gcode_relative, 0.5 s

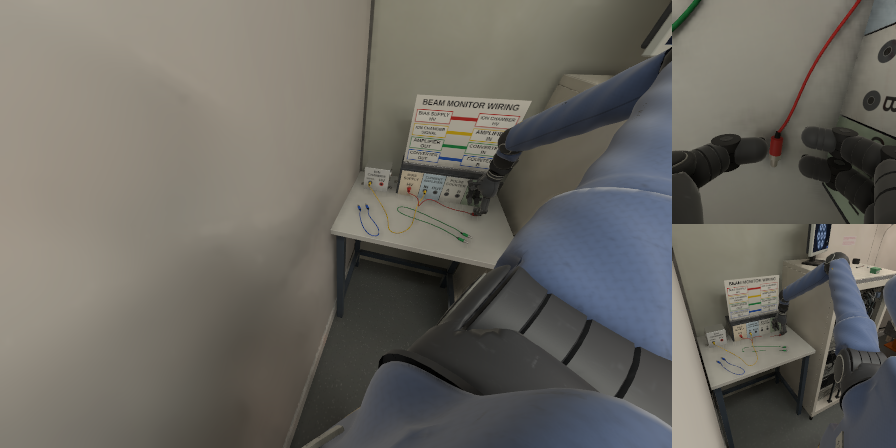R 380 -1082 46, 13 -13 -98, 66 -73 19, 30, tips 0 -27 159, 15 25 160, -15 25 160. Base. Head -39 40. Camera 118 -65 663, 60 -47 -65, -62 -78 -1

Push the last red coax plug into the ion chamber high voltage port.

G91 G1 X-0.5 Y0.0 Z-1.9 A0.0 B0.0 C0.0 S30.1
M100 (base) 0.0 0.0 -0.1
